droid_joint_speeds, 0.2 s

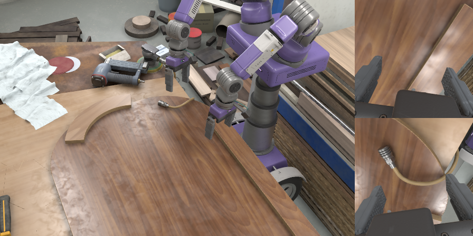R joints -30 55 -13 86 1 38 84, 515 59 111, 9 21 -97, -89 -43 -17, 94. L joints 27 36 9 93 -30 45 -72, 488 347 107, 7 -4 -100, -95 -30 -6, 94. Torso joints 321. Camera 1122 1291 1234, -32 -65 -69, -90 43 1

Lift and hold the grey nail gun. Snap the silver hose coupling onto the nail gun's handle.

[0.44, -0.10, 0.08, -0.07, -0.23, 0.00, -0.77, 0.00, -0.24, 0.11, 0.09, 0.07, 0.24, -0.16, 0.48, 0.00, 0.000]
